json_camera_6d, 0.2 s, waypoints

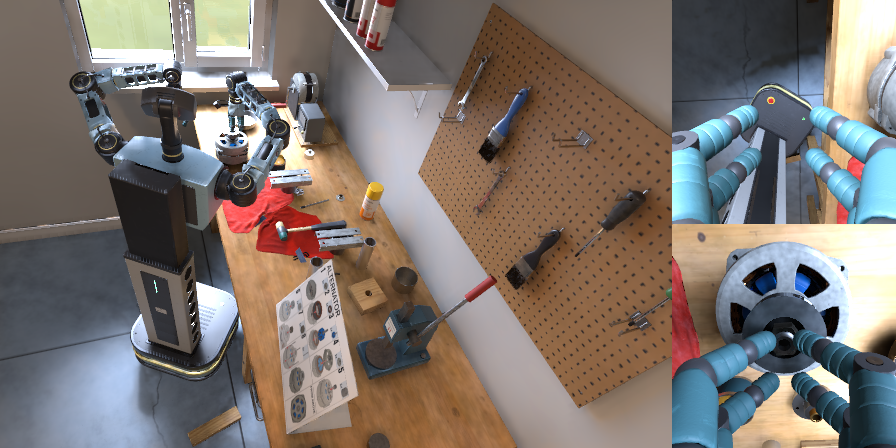R -437 -421 1817, -19 66 72, -31 -74 59, 11, tips 18 -13 130, 19 14 131, -19 13 130, -19 -11 130. L -652 -425 1713, -20 65 74, 94 -9 33, 36, tips 19 26 131, 19 -26 131, -19 -26 131, -19 25 131. Base. Camera 1281, 19 -66 -72
{"right": {"position": [-0.437, -0.421, 1.817], "rotation": [-0.930, 0.110, -0.350, -0.311, -0.741, 0.595], "gripper": 0.011, "thumb": [0.018, -0.013, 0.130], "index": [0.019, 0.014, 0.131], "middle": [-0.019, 0.013, 0.130], "ring": [-0.019, -0.011, 0.130]}, "left": {"position": [-0.652, -0.425, 1.713], "rotation": [-0.276, -0.758, 0.591, 0.940, -0.087, 0.329], "gripper": 0.036, "thumb": [0.019, 0.026, 0.131], "index": [0.019, -0.026, 0.131], "middle": [-0.019, -0.026, 0.131], "ring": [-0.019, 0.025, 0.131]}, "base": [0.000, 0.000, 0.000]}

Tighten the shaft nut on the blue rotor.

{"right": {"position": [-0.437, -0.409, 1.812], "rotation": [-0.917, -0.381, 0.114, 0.351, -0.639, 0.684], "gripper": 0.011, "thumb": [0.018, -0.014, 0.131], "index": [0.019, 0.013, 0.131], "middle": [-0.019, 0.015, 0.131], "ring": [-0.019, -0.012, 0.131]}, "left": {"position": [-0.652, -0.425, 1.713], "rotation": [-0.276, -0.759, 0.590, 0.940, -0.085, 0.330], "gripper": 0.036, "thumb": [0.019, 0.026, 0.131], "index": [0.019, -0.026, 0.131], "middle": [-0.019, -0.025, 0.131], "ring": [-0.019, 0.025, 0.130]}, "base": [0.000, 0.000, 0.000]}
